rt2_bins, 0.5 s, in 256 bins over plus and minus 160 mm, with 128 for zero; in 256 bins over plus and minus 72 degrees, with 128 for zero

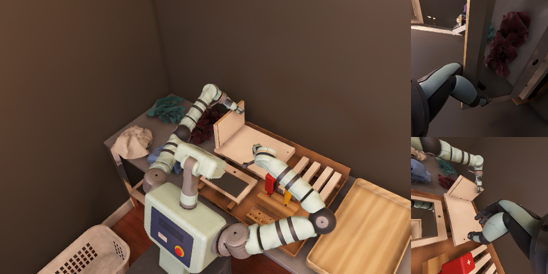R 463 -80 321, 15 16 -97, 73 64 22, 31, tips 12 18 104, 19 61 106, 3 61 105. L 777 259 214, 57 -6 -82, 3 100 -4, 32, tips 13 -17 104, 17 -62 106, 4 -62 105. Base. Camera -333 -604 1373, 50 52 -69, 65 -75 -9

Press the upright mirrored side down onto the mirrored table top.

0 169 209 145 156 97 121 144 128 128 128 128 128 128 128 128 128 128 128 128 128 128 128 153 128 128 128 128 128 128 128 128 128 128 128 128
